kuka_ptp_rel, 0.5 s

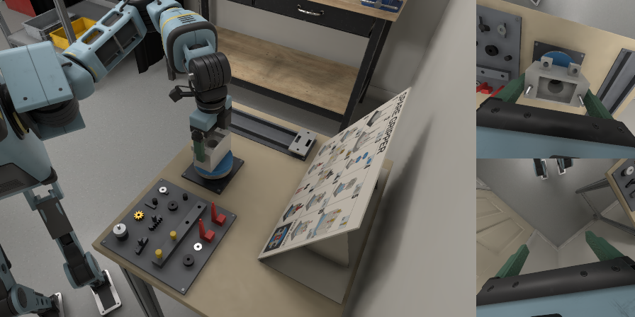R joints 159 18 -86 86 -54 107 -105, 429 -54 1186, 0 0 -100, 0 100 0, 110. L joints 92 125 -61 124 -74 85 -147, 237 559 952, 0 0 -100, -52 86 0, 100. Torso joints 354. Base. Camera 784 299 1554, -58 35 -74, 50 87 3

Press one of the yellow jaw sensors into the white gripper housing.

R: PTP_REL {A1 -0.15, A2 0.06, A3 -0.06, A4 0.17, A5 -0.05, A6 -0.14, A7 0.03}
L: PTP_REL {A1 -0.83, A2 0.19, A3 -0.08, A4 0.02, A5 0.12, A6 -0.89, A7 -0.68}
L: GRIP(110.0)
SET_torso({t1 1.2})
